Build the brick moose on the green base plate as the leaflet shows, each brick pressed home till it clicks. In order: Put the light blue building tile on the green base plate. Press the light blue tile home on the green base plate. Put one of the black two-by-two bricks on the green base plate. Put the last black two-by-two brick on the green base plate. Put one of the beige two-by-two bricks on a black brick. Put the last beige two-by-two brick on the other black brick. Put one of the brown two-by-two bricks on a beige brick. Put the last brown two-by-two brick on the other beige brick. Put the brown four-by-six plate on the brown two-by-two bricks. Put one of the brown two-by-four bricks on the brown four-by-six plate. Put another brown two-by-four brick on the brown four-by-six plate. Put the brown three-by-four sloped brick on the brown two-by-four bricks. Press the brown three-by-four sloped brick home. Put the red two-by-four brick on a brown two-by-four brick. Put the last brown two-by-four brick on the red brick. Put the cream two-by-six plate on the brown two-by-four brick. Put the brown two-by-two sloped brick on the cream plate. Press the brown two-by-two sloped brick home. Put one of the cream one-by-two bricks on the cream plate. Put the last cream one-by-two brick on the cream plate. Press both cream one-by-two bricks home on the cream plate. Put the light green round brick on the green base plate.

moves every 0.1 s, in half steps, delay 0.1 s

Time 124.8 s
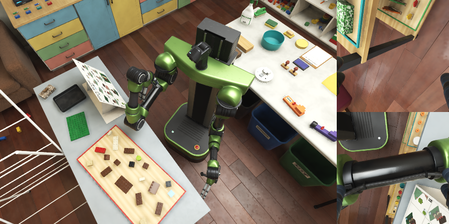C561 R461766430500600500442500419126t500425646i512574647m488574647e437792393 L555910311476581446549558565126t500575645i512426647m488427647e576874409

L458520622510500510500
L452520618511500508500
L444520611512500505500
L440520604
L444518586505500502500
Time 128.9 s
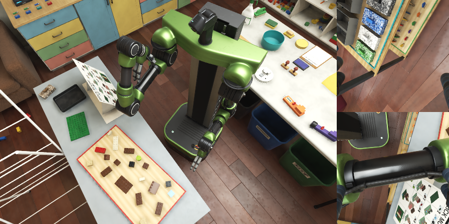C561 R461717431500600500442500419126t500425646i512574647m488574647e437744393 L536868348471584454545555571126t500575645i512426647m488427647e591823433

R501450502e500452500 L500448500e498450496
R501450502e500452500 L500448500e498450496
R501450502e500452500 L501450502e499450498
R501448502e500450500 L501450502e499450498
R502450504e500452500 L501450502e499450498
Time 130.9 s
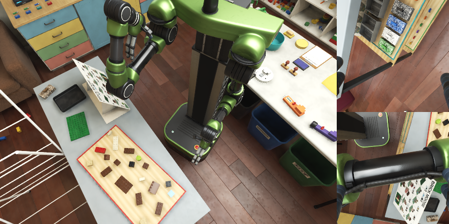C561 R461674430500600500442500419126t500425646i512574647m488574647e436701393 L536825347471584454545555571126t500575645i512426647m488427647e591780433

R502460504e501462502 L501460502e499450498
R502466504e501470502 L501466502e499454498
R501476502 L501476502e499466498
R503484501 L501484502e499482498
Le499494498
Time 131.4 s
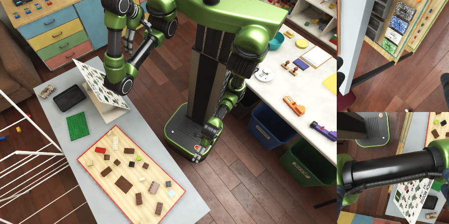C561 R461667431500600500442500419126t500425646i512574647m488574647e437693393 L536818348471584454545555571126t500575645i512426647m488427647e591770433

hold
hold
hold
R500496504 L501496502
R500490504e498492501 L501488502e499492498
R502480504e498482501 L501478502e499480498
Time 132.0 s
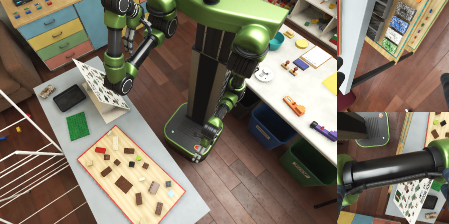C561 R461666430500600500442500419126t500425646i512574647m488574647e437692393 L536817348471584454545555571126t500575645i512426647m488427647e591769433

R501466502e500468500 L501464502e499466498
R501454502e500456500 L503452501e498456496
R501440502e500442500 L503440501e498452496
R502436504e499438498 L501436502e498450496
R502438504e500440500 L501440502e498450496
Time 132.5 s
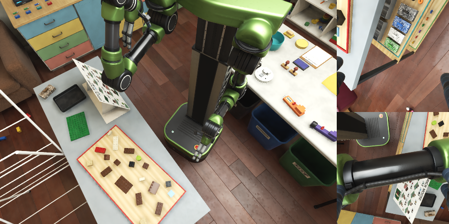C561 R461658430500600500442500419126t500425646i512574647m488574647e437684393 L536808347471584454545555571126t500575645i512426647m488427647e591762433

R502448504e500450500 L501448502e498450496
R501450502e500452500 L501450502e498450496
R501452502e500454500 L501452502e498450496
R501448502e500450500 L501448502e498450496
R502448504e500450500 L501448502e498450496
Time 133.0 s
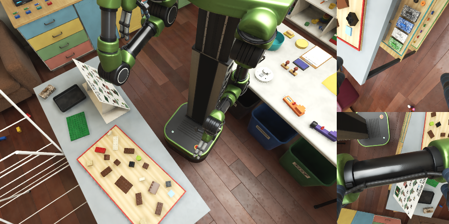C561 R461646430500600500442500419126t500425646i512574647m488574647e437673393 L536797348471584454545555571126t500575645i512426647m488427647e591752433

R502446504e500448500 L501446502e498450496
R502450504e500452500 L501448502e498450496
R502448504e500450500 L501448502e498450496
R501452502e500454500 L501452502e498450496
R501450502e500452500 L501450502e498450496
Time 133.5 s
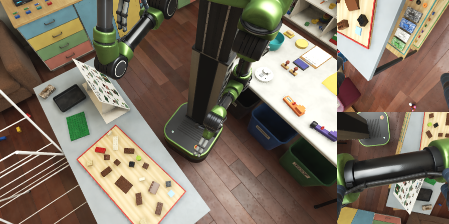C561 R461636430500600500442500419126t500425646i512574647m488574647e436662393 L536787348471584454545555571126t500575645i512426647m488427647e591741433

R501452502e500454500 L501452502e498450496
R504448503e500450500 L501448502e498450496
R504448503e500450500 L501448502e498450496
R502448504e500450500 L501448502e498450496
R502450504e500452500 L501450502e498450496
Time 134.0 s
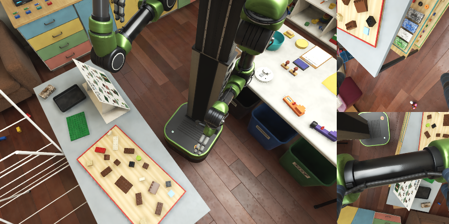C561 R461625430500600500442500419126t500425646i512574647m488574647e437651393 L536775347471584454545555571126t500575645i512426647m488427647e591730433

R502456504e501458502 L501456502e499450498
R501466502e501468502 L501466502e499454498
R501480502 L501480502e499468498
L501490502
hold
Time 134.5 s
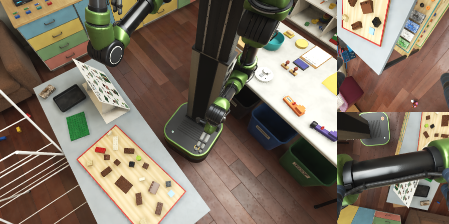C561 R461617430500600500442500419126t500425646i512574647m488574647e437643393 L536768347471584454545555571126t500575645i512426647m488427647e591720433

hold
hold
B502501504
B506504512
B512508524
B517512536
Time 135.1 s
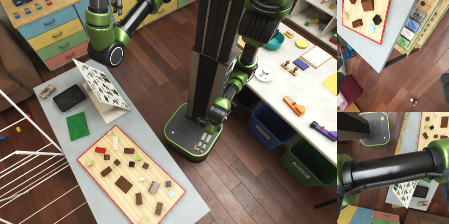C561 R461617428500600500444500417126t500425646i512574647m488574647e438643390 L538768346472583453543555571126t500575645i512426647m488427647e591720433

B522515547
B527519556
B531522565
B534525572
B536526577
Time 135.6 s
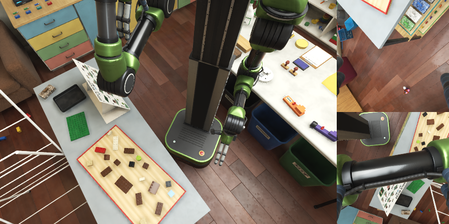C561 R469617396500600500461500408126t500425646i512574647m488574647e451643359 L560768331481584449529555579126t500575645i512426647m488427647e595720427

B538528580
B538528583
B538529583
B537528581
B536527577
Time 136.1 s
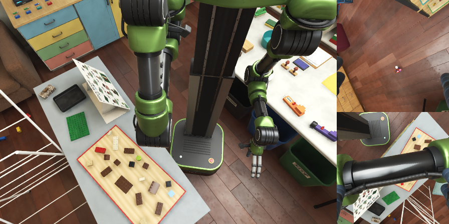C561 R492617353500600500489500401126t500425646i512574647m488574647e485643313 L598768317497584445505555584126t500575645i512426647m488427647e604720420

B534524572
B531522565
B527519557
B522515548
B517511537
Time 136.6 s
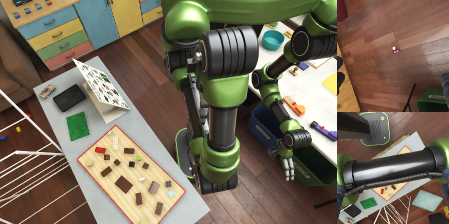C561 R520617324500600500512500401126t500425646i512574647m488574647e524643283 L631768315509584446485555582126t500575645i512426647m488427647e612720416

B512508525
B507505513
hold
hold
hold
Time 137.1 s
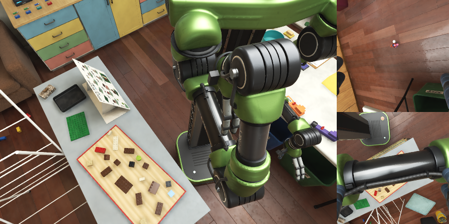C561 R528617318500600500519500402126t500425646i512574647m488574647e538642275 L640768316513584447480555581126t500575645i512426647m488427647e615720415

hold
hold
hold
hold
hold
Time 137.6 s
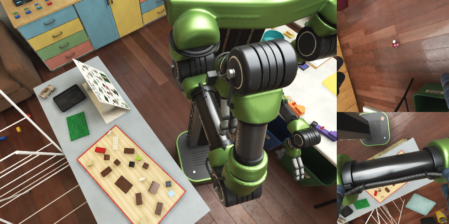C561 R528617318500600500519500402126t500425646i512574647m488574647e538643275 L639768315513584447480555581126t500575645i512426647m488427647e615720415

hold
hold
hold
hold
hold
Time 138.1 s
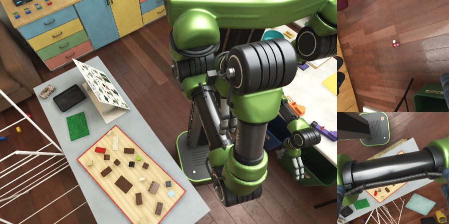C561 R527617319500600500519500402126t500425646i512574647m488574647e538643275 L639768316513584447480555581126t500575645i512426647m488427647e615720415

hold
hold
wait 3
R500500500505502502500t500501500i500499500m500499500
R501506481527508508500t500509500i500491500m500491500
R503516458551516516500t500512500i500488500m500488500
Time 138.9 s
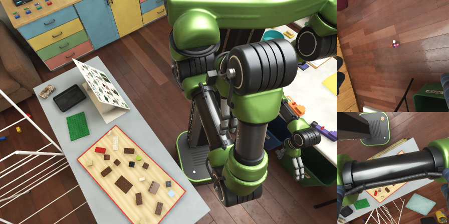C561 R528617318500600500519500402126t500425646i512574647m488574647e538643275 L639768316513584447480555581126t500575645i512426647m488427647e615720415

R503532437574522524500t500511500i500489500m500489500
R503548428585524528500t500510499i500490499m500490499
R499560430588524530500t500511500i500489500m500489500
R497568438590522529500t500511500i500489500m500489500
R496574450591520531500t500512500i500488500m500488500
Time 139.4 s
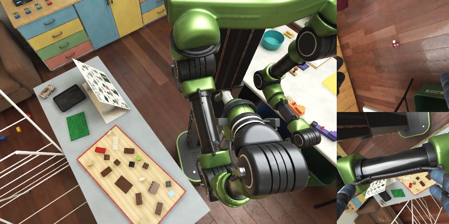C561 R528624307488586550500550413097t500442646i512556647m488556647e531669281 L639768315513584447480555581126t500575645i512426647m488427647e615720415

R494580458591518531500t500511497i500489496m500489496
R495584464592516528500t500511493i500489492m500489492
R493586470592514528500t500512486i500487485m500487485
R493586474595512525500t500512486i500488487m500488487
R492584477595510525500t500511490i500489491m500489491
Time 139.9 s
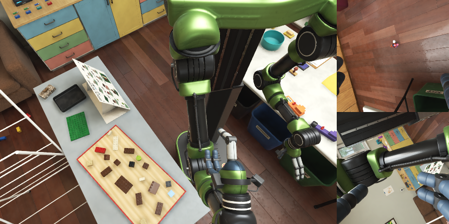C561 R527639299484531594476591466060t500460639i512537639m488537639e523699301 L639768316513584447480555581126t500575645i512426647m488427647e615720415

R494584480595510522500t500503499i500499499m500499499
R493582483596508519500t500510495i500493497m500493497
R494582485597508516500t500503500i500498500m500498500
R494582485598508514500t500510495i500492497m500492497
R495584482597506512500t500499501i500500501m500500501
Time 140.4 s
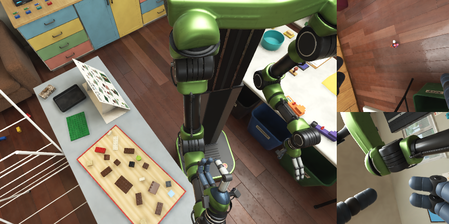C561 R526655293491460591461586534035t500474629i512526630m488526630e517718331 L639768316513584447480555581126t500575645i512426647m488427647e615720415

R497586481598508509500t500498501
R494588480599508507500
R493592479599508504500
R491594478598508502500i500501500m500501500
R491598478598510500500
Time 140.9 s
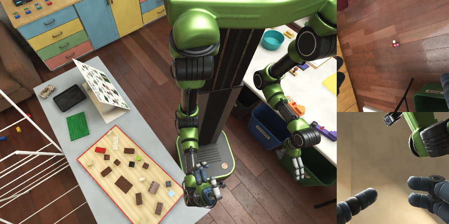C561 R525673288499409542460538583036t500473630i512526631m488526631e514725365 L639768316513584447480555581126t500575645i512426647m488427647e615720414

R486604478599510499500
R484608479599512499500
R481614481600512497500
R477618483600514497500
R476624485600514497500
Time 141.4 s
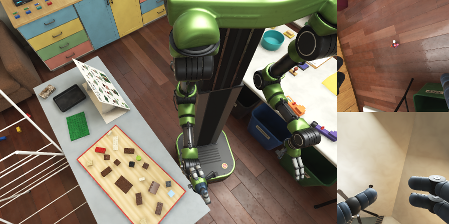C561 R522692281500402478466479592037t500473630i512526631m488526631e512720396 L639768316513584447480555581126t500575645i512426647m488427647e615720414

R476628488600514497500
R477634492599514495500
R478640493599512495500
R483650498601510494500
R489656501601508494500
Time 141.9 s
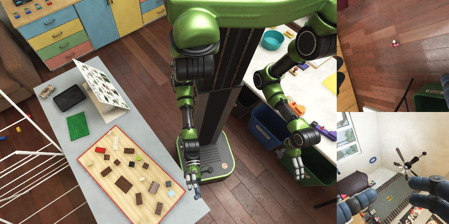C561 R517723276491448415473419553037t500472630i512527631m488527631e509711414 L639768316513584447480555581126t500575645i512426647m488427647e615720414

R495660507598506493500
R500660509595506491500
R505662509592504490500
R505664509591504488500
R502664508590506486500
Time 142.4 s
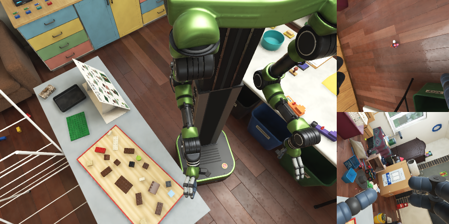C561 R515758277486515402469406490037t500472630i512527631m488527631e508712413 L639768316513584447480555581126t500575645i512426647m488427647e615720414

R495664507589508484500
R480662506590512482500
R465658507593516478500
R446644508593522475500
R429628515592528474500
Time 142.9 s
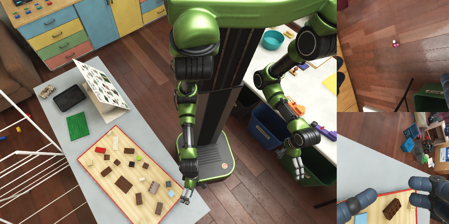C561 R513795279486572432456434439037t500472630i512527631m488527631e514721390 L639768316513584447480555581126t500575645i512426647m488427647e615720414

R416598522584532471500
R412570531575532471500
R418544537563532473500
R429526537551528477500
R453514527534520487500
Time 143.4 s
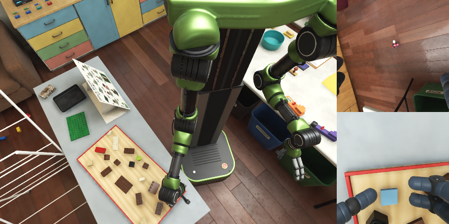C561 R499816284494598482435483426037t500472630i512527631m488527631e511724356 L639768315513584447480555581126t500575645i512426647m488427647e615720414

R476504515
R494500506506502499500
hold
R501498502
hold
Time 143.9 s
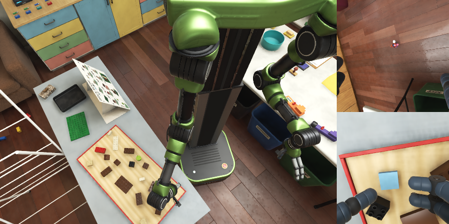C561 R492818289502600501427502432037t500472630i512527631m488527631e506723347 L639768316513584447480555581126t500575645i512426647m488427647e615720415

hold
hold
hold
R500498504
hold
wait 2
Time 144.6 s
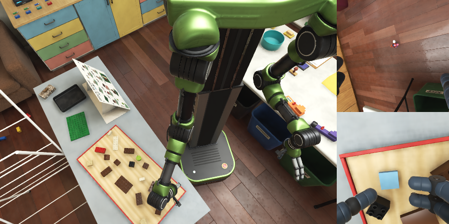C561 R492818289502600501427502432037t500472630i512527631m488527631e506723347 L639768315513584447480555581126t500575645i512426647m488427647e615720414

R501520511500498500500
R500540518500496500500
R500548518500494500500
R500540509
R500532504
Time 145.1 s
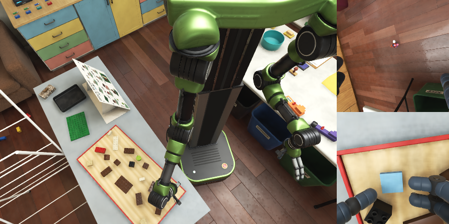C561 R492824291502600501429502430037t500472630i512527631m488527631e506722345 L639768316513584447480555581126t500575645i512426647m488427647e615720414

R501526502
R501518502
R501508502
hold
hold
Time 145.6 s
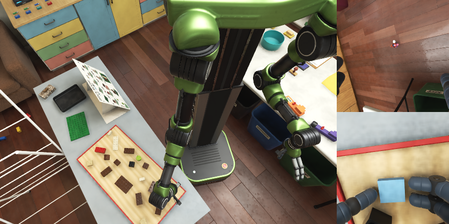C561 R492829291502600501429502430037t500472630i512527631m488527631e504721342 L639768316513584447480555581126t500575645i512426647m488427647e615720414

R499500503
R501502502
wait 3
R500498500
R501494502
hold
R499494503
hold
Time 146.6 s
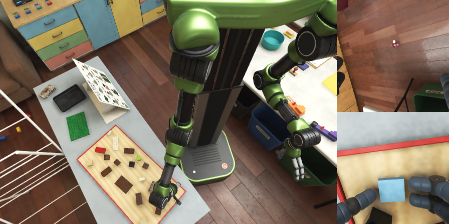C561 R492828291502600501429502430037t500472630i512526631m488526631e504721342 L639768315513584447480555581126t500575645i512426647m488427647e615720414

hold
hold
Rt500504500i500496500m500496500
Rt500505500i500495500m500495500
Rt500505500i500495500m500495500
Rt500505500i500495500m500495500
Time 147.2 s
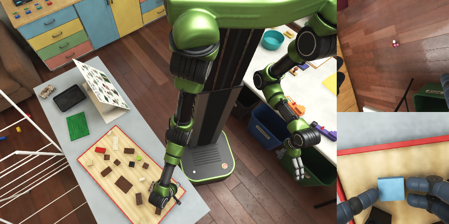C561 R492828291502600501429502430030t500476630i512523631m488523631e504721342 L639768315513584447480555581126t500575645i512426647m488427647e615720414

Rt500505500i500495500m500495500
Rt500501500i500499500m500499500
Rt500502498i500499499m500499499
Rt500503498i500498499m500498499
R501500502t500504498i500497499m500497499
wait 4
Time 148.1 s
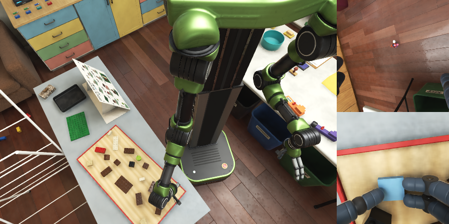C561 R492828291502600501429502430021t500481628i512519630m488519630e504721342 L639768316513584447480555581126t500575645i512426647m488427647e615720414

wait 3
R501488502
R499474503500502500500
R486446507500506500500
R467424515500514500500
R435412523500538500500
R407416534500564500500
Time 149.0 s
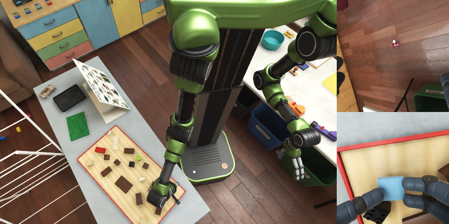C561 R490821292502600501427502432021t500481628i512519630m488519630e506723348 L639768315513584447480555581126t500575645i512426647m488427647e615720414

R389432538500584500500
R384446541500592500500
R386460540502594499500
R388468541502596499500
R392474539500596500500
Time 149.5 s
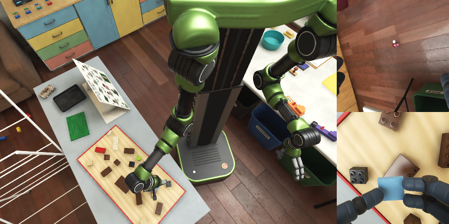C561 R471808298503600500403503474021t500481628i512519630m488519630e505724356 L639768316513584447480555581126t500575645i512426647m488427647e615720414

R392478539500596500500
R392480539500594500500
R392484539500594500500
R394490538500594500500
R392494539501594502500
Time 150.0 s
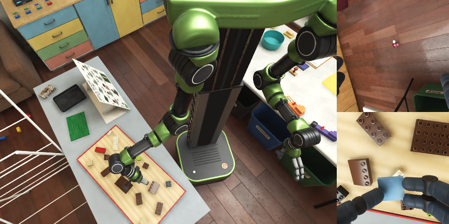C561 R447803306504600498410504543021t500481628i512519630m488519630e500723357 L639768316513584447480555581126t500575645i512426647m488427647e615720414

R389498538501594502500
R390502540501592502500
R394510538498584501500
R403516535498572501500
R426524528499550503500
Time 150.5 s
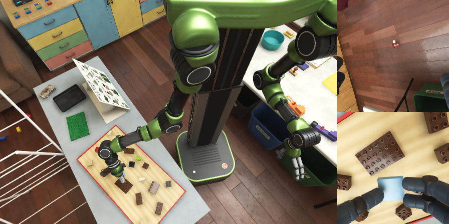C561 R424802314502600497458504591021t500481628i512519630m488519630e492722358 L639768316513584447480555581126t500575645i512426647m488427647e615720414

R449528520501530502500
R473522510
hold
hold
hold
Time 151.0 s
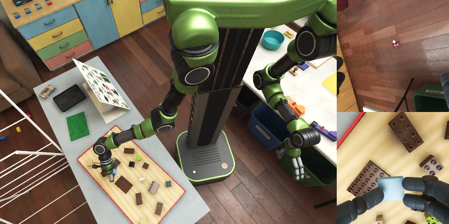C561 R410807318501600496486504599021t500481628i512519630m488519630e485720358 L639768316513584447480555581126t500575645i512426647m488427647e615720414

hold
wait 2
R503498501
R504498500
hold
hold
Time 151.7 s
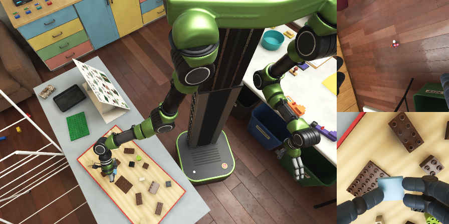C561 R411807318501600496486504599021t500481628i512519630m488519630e485720358 L639768316513584447480555581126t500575645i512426647m488427647e615720414

hold
hold
B497499501
B492497502
B485495503
B479492505
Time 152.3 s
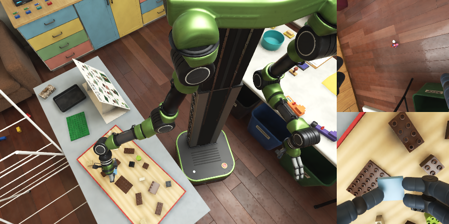C561 R411807319501600496486504599021t500481628i512519630m488519630e485720359 L639768316513584447480555581126t500575645i512426647m488427647e615720416

B472490506
B467488508
B461486509
B456484510
B451482511
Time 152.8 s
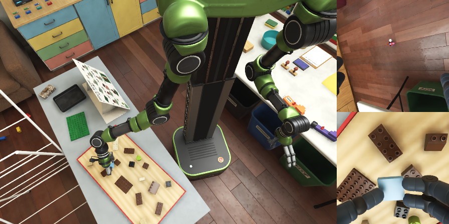C561 R404807329501600496483504599021t500481628i512519630m488519630e478720371 L632768332515584447478555581126t500575645i512426647m488427647e606720431

B447481512
B443479513
B439477513
B436476514
B433475515
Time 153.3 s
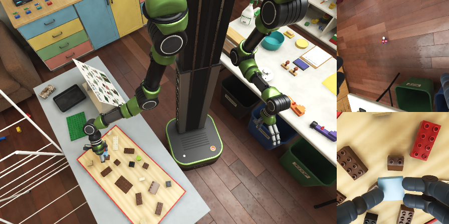C561 R392807347501600496479504598021t500481628i512519630m488519630e463720392 L620768361517584448474555580126t500575645i512426647m488427647e589720458

B431475516
B429474517
B428473517
B428473516
B428473516
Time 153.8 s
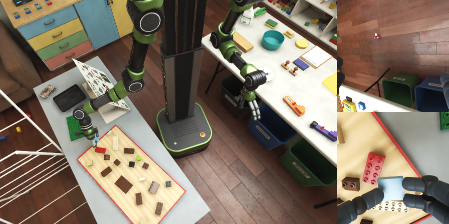C561 R376807368501600496474504597021t500481628i512519630m488519630e443720419 L603768393520584449470555578126t500575645i512426647m488427647e565720491

B429474516
B430474516
B431475516
B433475515
B436476515
